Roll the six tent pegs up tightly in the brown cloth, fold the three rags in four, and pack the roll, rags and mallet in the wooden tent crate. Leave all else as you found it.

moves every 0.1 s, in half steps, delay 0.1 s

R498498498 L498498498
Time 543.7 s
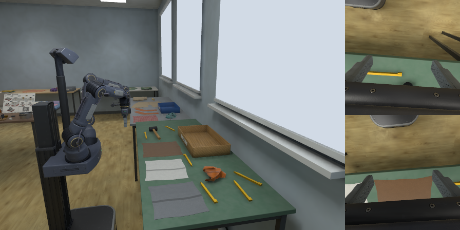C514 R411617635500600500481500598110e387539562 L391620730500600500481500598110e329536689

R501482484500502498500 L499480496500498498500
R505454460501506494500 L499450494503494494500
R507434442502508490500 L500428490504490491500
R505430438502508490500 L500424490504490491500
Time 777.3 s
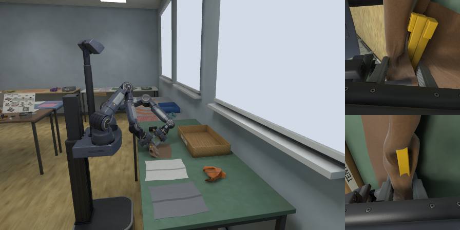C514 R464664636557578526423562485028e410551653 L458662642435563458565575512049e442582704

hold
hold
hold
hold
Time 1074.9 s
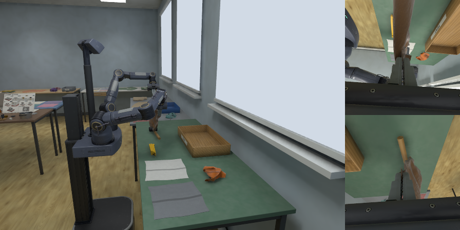C514 R473609678491589545402500481002e459577578 L459578721513575435598500520002e376530739

R504470468475500493500 L506524501520500504500
R503468470474500495500 L506526499522500504500
R503466470474500495500e490466531 L507526497522500504500
R503468472474500495500 L507524495522500504500
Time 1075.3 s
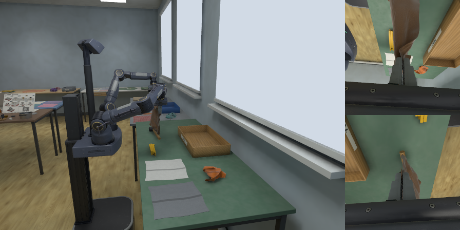C514 R475602671494596527402500481002e457567582 L461583722510584447598500520002e378529737

R503468474475500493500 L508524491522500504500
R502470478474500495500e483460536 L508522489522500504500
R502470480474500495500e477454536 L508522489522500504500
R502474480474500495500e475454536 L508520489522500504500
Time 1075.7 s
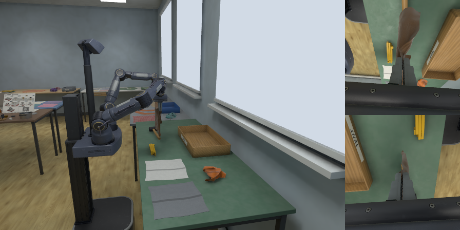C514 R476596666498600509402499481002e454560588 L463589720508592460598500520002e380529735

R501474482477500494500e475458534 L508518487520500504500
R500484488487500496500e486476522 L504510491512500502500
hold
hold
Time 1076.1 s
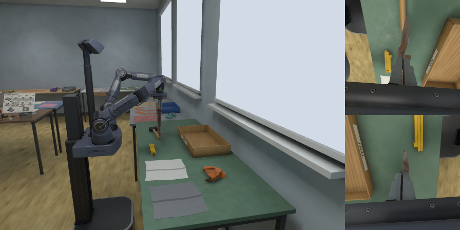C514 R476592664501600495402500481002e449551595 L465592719506596471598500520002e383528733

R498498498500500500500
hold
hold
hold
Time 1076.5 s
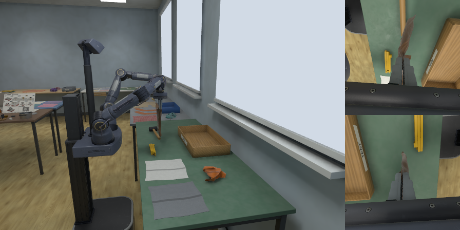C514 R476592664501600495402500481002e449551595 L465592719506596471598500520002e383528733

hold
hold
hold
hold
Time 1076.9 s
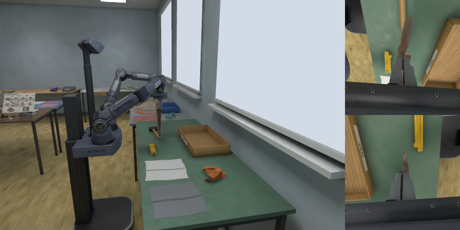C514 R476592664501600495402500481002e449551595 L465592719506596471598500520002e383528733

hold
hold
hold
hold
hold
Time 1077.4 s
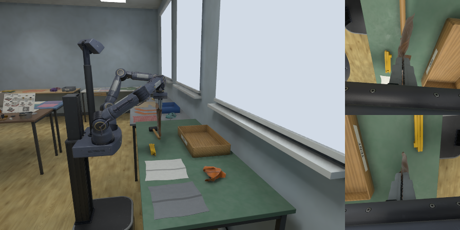C514 R476592664501600495402500481002e449551595 L465592719506596471598500520002e383528733

hold
hold
hold
hold
hold
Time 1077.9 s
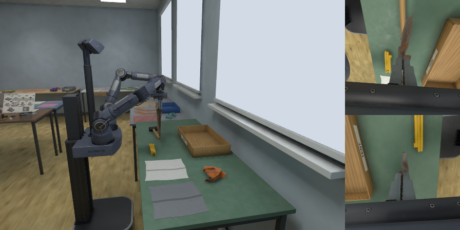C514 R476592664501600495402500481002e449551595 L465592719506596471598500520002e383528733

hold
R492500478e491488480 L492498478
R485500459e483474458 L485498461502500500500
R481498448 L481496450
R481498450 L481496450502502500500
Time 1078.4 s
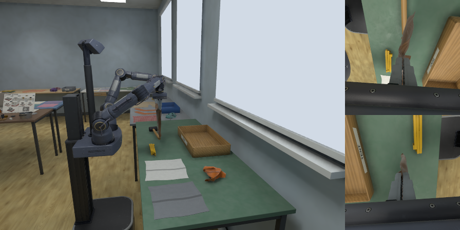C514 R475592660501600495402500481002e447548590 L464592715506596471598500520002e382528732

R482500452 L482498454502502500500
R482498452 L482498454502500500500
R483498450 L482496454
R482498452 L482496454502500500500
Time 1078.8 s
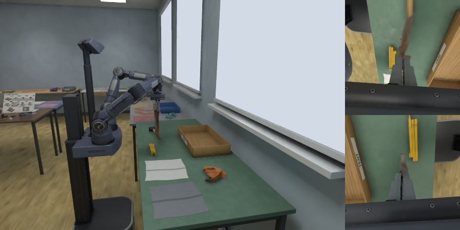C514 R471592650501600495402500481002e444545579 L460592705505596473598500520002e379525729

R482500452500498500500 L482496452
R482500452e482494456 L482498452502500500500
R482498452e481496458 L482498454502500500500
R482498452 L482498454
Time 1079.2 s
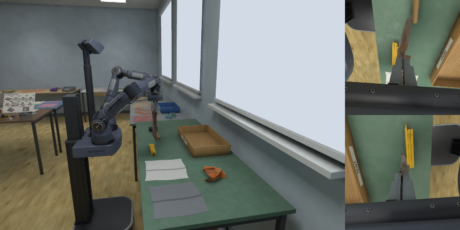C514 R468592640501600495402500480002e440543569 L457592695505597474598500520002e378523727

R482500452 L482498456502500500500
R482500452 L482500454
R482502452 L482502454502502498500
R482504452 L484504456502502500500
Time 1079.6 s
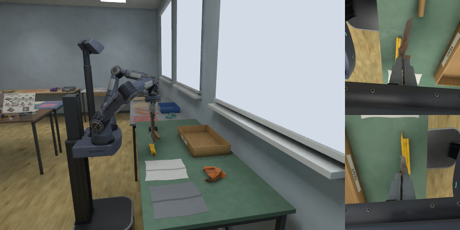C514 R465592629501600496402500480002e433540560 L453592686505597476598500520002e377522725

R482506452 L482506456504500501500
R482506454e470496464 L482506454
R482504454 L482504454502500500500
R484504454 L484506456
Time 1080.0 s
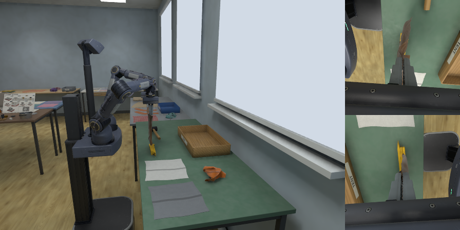C514 R461594619501600495402500480002e426538552 L450593676505597478598500520002e378522723

R484506452 L482506456502500500500
R482506452 L482506456502500500500
R482504452 L482506454502500500500
R482508456 L481510458502500500500
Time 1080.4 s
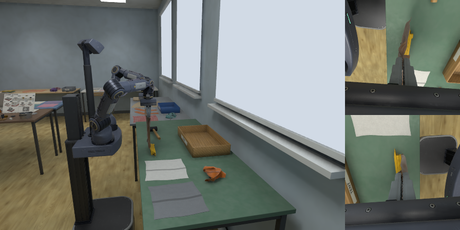C514 R458595609501600495402500480002e417537545 L447594667504598479598500520002e380521722

R484520465e474504477 L486520467
R487534473 L488534475
R488540477 L487540481
R489542482 L489540484
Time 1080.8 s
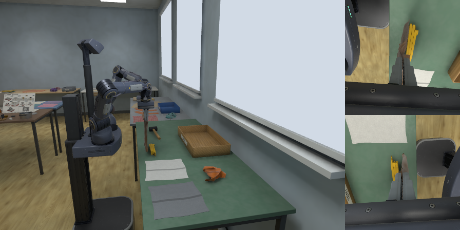C514 R455600601501600495402500480002e410537540 L444599659504598480598500520002e384522720

R492544490 L492542490
R496542497 L494542497
R498526502 L498528502
hold
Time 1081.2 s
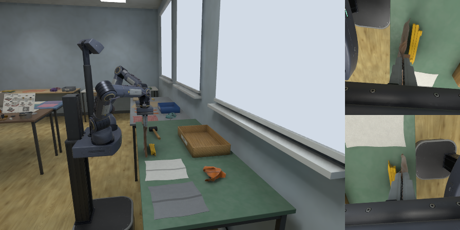C514 R454609599501600495402500480002e410538538 L442608656504598480598500520002e388523719

hold
R496498499
L498498500
hold
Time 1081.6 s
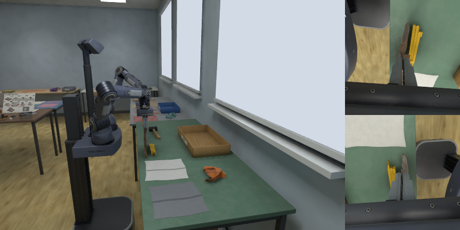C514 R454610599501600495402500480002e410539538 L442610657504598480598500520002e388523719

hold
hold
hold
hold
R513504504499500506500 L511504504499500506500
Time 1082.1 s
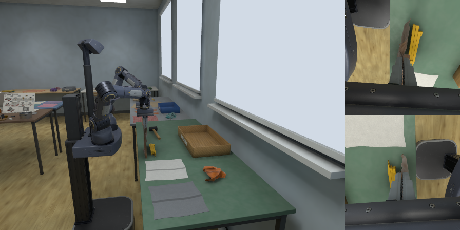C514 R454610599501600495402500480002e410539538 L442610657504598480598500520002e388523719

R527508507496500511500 L525510509498502512500
R535512510496500513500 L535514510497500514500
R531512510496502513500 L533512508497500514500
R527514507498502512500 L529514507498500512500
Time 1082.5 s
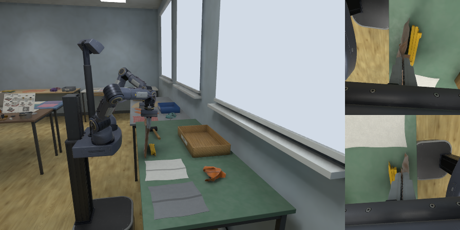C514 R460613600493600493402492480002e418542540 L448612658496598479598508519002e395526720

R528518505498500510500e549534511 L527516507498500510500
R528520505498500510500e550536513 L527518507498500510500
R529520507498500510500e546532517 L529520507498500510500
R527518507498500510500e541530520 L529520507498500510500
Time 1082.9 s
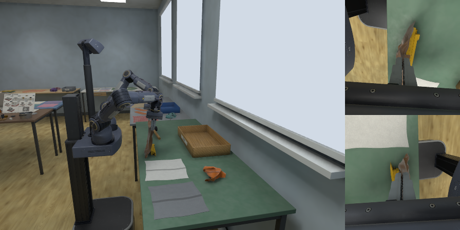C514 R466617601484598492403483481002e429549542 L455616659488597477597517519002e404531720

R527518507496500509500 L527518507498500510500
R527520507497500508500 L527520507498500510500
R527522507499500508500 L527522507499500508500
R527524507 L525524507499500506500
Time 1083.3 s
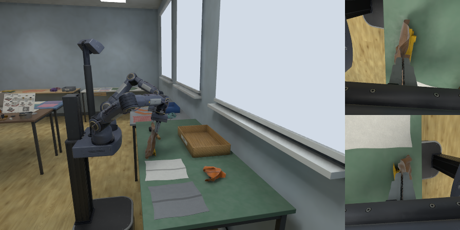C514 R473621603478597490405476481002e437555547 L461620661480595476595524519002e412537719

R525524507499500504500 L526524505
R524524504 L525526507500500502500
R523526506500500502500 L523526506
R525526507500500502500 L523526506500500502500
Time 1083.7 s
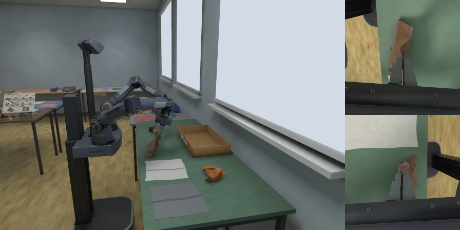C514 R479627604475596490406473482002e443560550 L467626662478594476594527519002e419543718

R525526507 L526526505499500504500
R525526507500500502500 L526528505
R524528504e523532516 L525528507
R524528504500500498500e518530511 L523528506501500496500
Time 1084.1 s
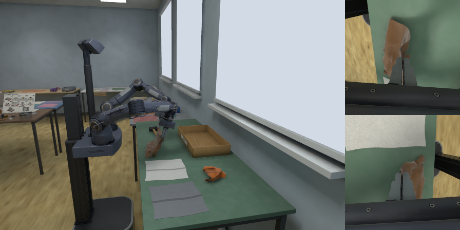C514 R485633605473596489406471482002e447565554 L473632663476594475594529518002e424549717

R523530506501500494500 L523530506501500494500
R523530506501500492500 L524530504501500492500
R523530506501500492500 L523530506501500492500
R524530504501500492500 L523532506501500492500
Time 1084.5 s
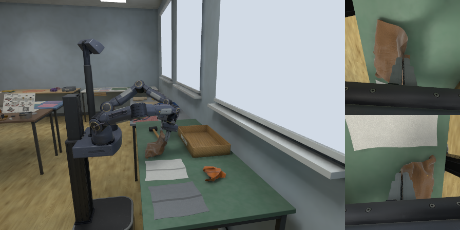C514 R490640606476597490405475481002e450570556 L479639664479595476595525519002e428553716

R523530506501500492500 L523532506501500494500e516528503
R523530506501500492500 L523530506501500492500
R523530506501500492500 L523530506501500492500
R524532504502498490500 L521532506502500490500
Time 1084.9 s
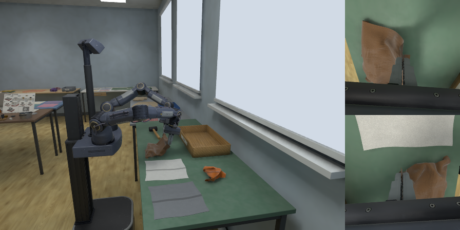C514 R496646607481598491404480481002e452574557 L484646665484596477596520519002e431558716

R521532506502500488500e508526501 L521532506502500488500
R523532506503500486500e506526499 L523532506503500486500
R521532506503500486500 L524532504503500486500
R522532504502500488500 L523532506503500486500
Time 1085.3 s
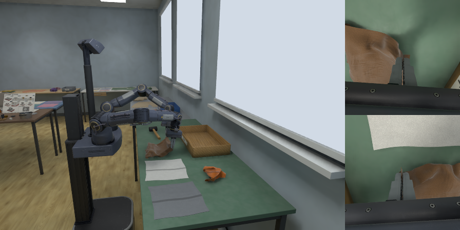C514 R501654608490599492403488481002e454578557 L490653666492597479597512519002e433561715

R519530506502500488500 L519530506502500488500
R514518503 L513518504
R504504501 L504504501
L498498500
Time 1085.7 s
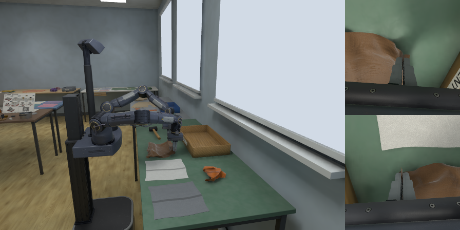C514 R505659609496600493402495481002e455581558 L494658667498598480598505519002e434564714

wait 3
R498498502 L498498502
R498496502
hold
R498498502
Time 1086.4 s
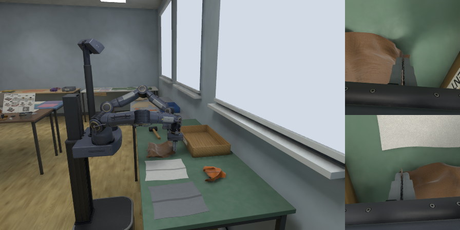C514 R505659609496600493402495481002e455581558 L493658667498598480598506519002e434564714

hold
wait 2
R504500501500500498500 L504502503500500498500
R510504502501500496500 L509506504503500496500
R513506504503500496500 L511506504503500496500
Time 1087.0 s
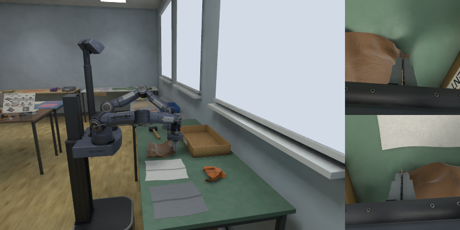C514 R505659609496600494402495481002e455581558 L494658667499598480598505519002e434564714

R513506504503500496500 L512506502505500497500
R513504504501500496500 L511506504505500495500
R512504502501500496500 L511506504
R511504504501500496500 L512504502503498496500
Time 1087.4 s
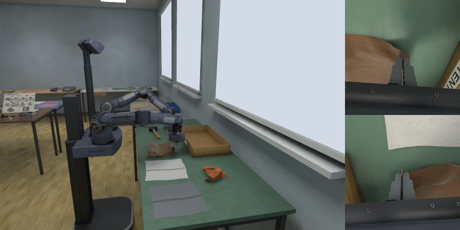C514 R509661610499600495402498481002e455582559 L497660668501599483598502519002e435565712

R512506502501500496500 L512504502503498496500
L508502501
R500500500
hold
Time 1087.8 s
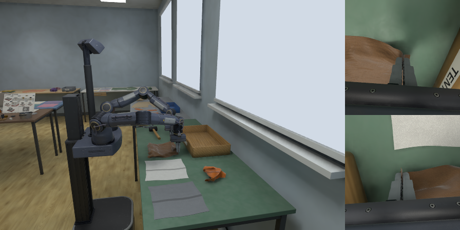C514 R511662610501600495402500481002e456583560 L499661668503599485598500520002e436566711

hold
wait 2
R498498500500500500510 L498498502502500500510
R498498500500500500508 L498498502502500500507
hold
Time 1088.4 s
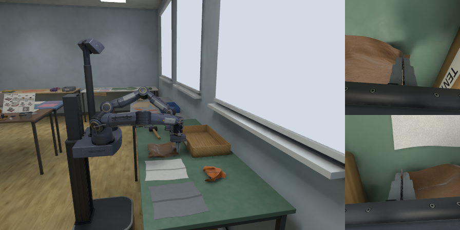C514 R511662610501600495402500481002e456583560 L499661669503599485598500520002e436566711

R498498502 L498500500
hold
hold
R498498500500500500508 L498498502498500500509
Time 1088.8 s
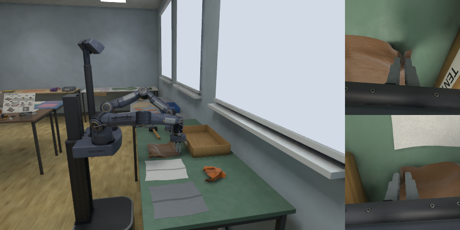C514 R511662610501600495402500481010e456583560 L499661668503599486598500520008e436566710

hold
hold
R498498502
hold
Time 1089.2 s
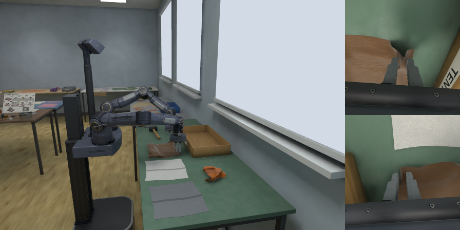C514 R511662610501600495402500481018e456583560 L499661669503599485598500520017e436566711

hold
R498498500500500498508 L498498500500500498509
hold
hold
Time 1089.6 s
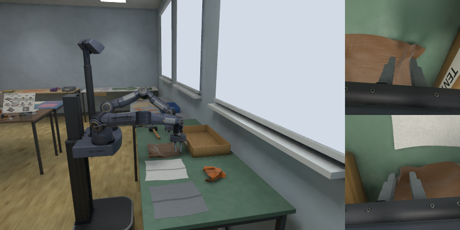C514 R511662610501600495402500481026e456583560 L500661668504599485598499520026e436566711

hold
R502472500500500500503 L499480504
R504446501500500502505e497484504 L501460504500500502503
R500434500 L503448505
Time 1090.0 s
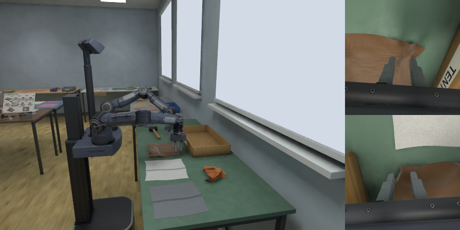C514 R512658610501600495402500481031e456582560 L500659669504599485598499520029e436566711

R489444502500500500504 L501450504
R470456507 L494454509
R449470513502498500503 L483462513502500500506
R438476515 L472470521
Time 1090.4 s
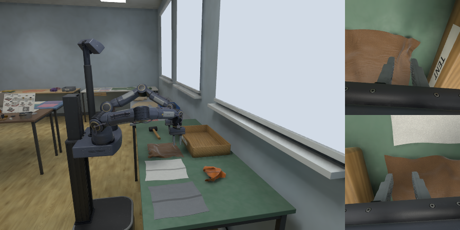C514 R508648611501600496402500480038e454576559 L500649670503599485598500520035e433561712

R438478515502500500504e485480481 L465476524502500500500
R438478517e485480483 L465478526502500500500
R438478515502500502504e486480487 L463478526502502500506
R438478517e486480487 L463478526502502500500
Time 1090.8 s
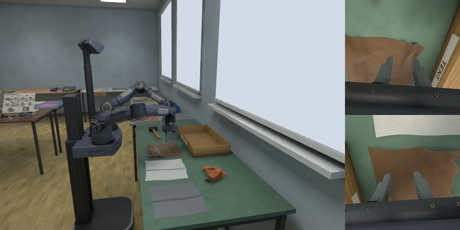C514 R495643614501600497402500480046e450570554 L493644675503599487598500520041e428554716

R436478517502500500503 L462476528504500503503
R438478515502500500500 L463476526
R438478515502500500504 L463476526502500500503
R438478515 L463476526502500500500
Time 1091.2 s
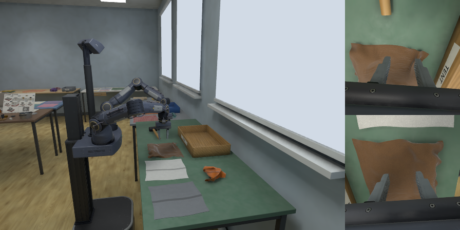C514 R482639618501600498402500480053e446564551 L485639681502599488598500520047e422548720

R438478515502500502503e487482494 L463478526502500500503
R438478517e487484494 L463478526502500500500
R443480514502500500500e487484496 L465478524502500500500
R462486509 L477484516
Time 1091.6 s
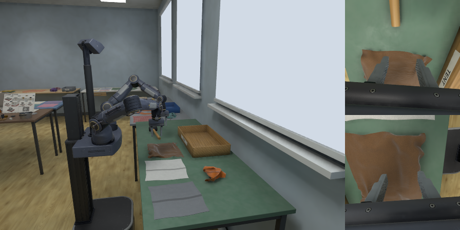C514 R470634621500600499402500480056e443559550 L478635686502599490598500520050e415542723

hold
hold
hold
hold
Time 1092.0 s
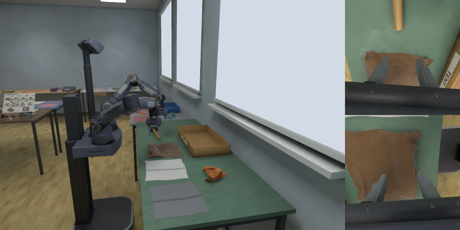C514 R467633622500600500402500480056e441558550 L476633688502599490598500520050e412540725

hold
R492520511500500500507
R488542522502500500514
R485552528
R485552528500500500518
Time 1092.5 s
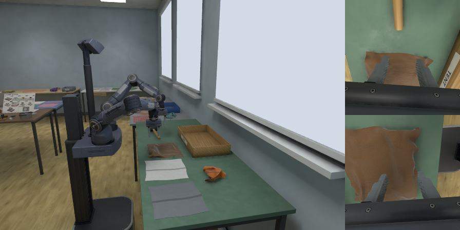C514 R466638624500600500402500480058e443560551 L476633688502600490598500520050e412540724

R485554528e531534528
R485552526500500500506e530536526
R485550526e526534525
R485552524
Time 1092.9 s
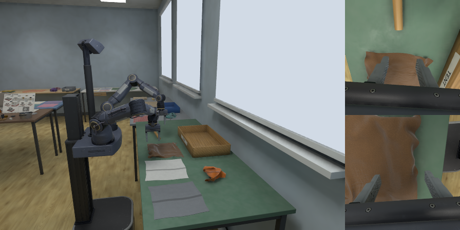C514 R463649630499600500402499480082e449566557 L476633688502600490598500520050e412540724

R491556515
R495552503
R498534500
hold
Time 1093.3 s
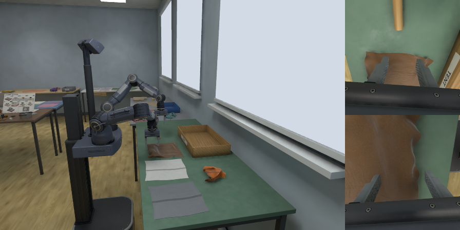C514 R461661633499600500402499480082e454572561 L476633688502600490598500520050e412540724

hold
R498498500
hold
R498502500
R500506500
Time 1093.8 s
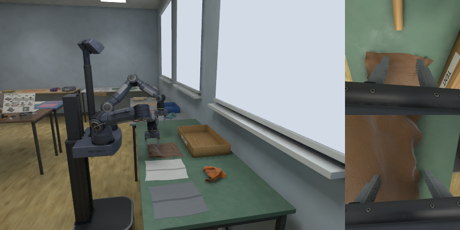C514 R461663633500600500402500480082e454573561 L476633688502600490598500520050e412540725

R500508500
R498508500500502498497
R498508500
R498508500
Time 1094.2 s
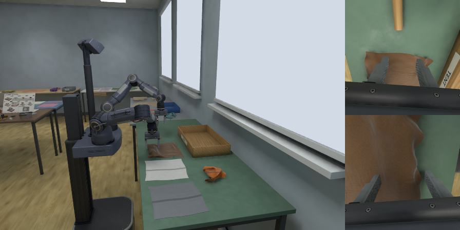C514 R461665633500600500402500481082e454574562 L476633688502600490598500520050e412540725

R498508500500500500495e504514501
R498508500
R498508500500500500496
R498506500500500500491
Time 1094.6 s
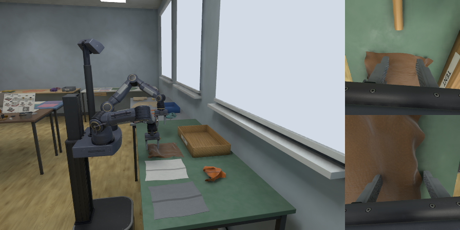C514 R461667633500600500402500481073e455576562 L476633688502600490598500520050e412540725

R498506500
R498506500500500500492
R498504500
R500504500500500500495
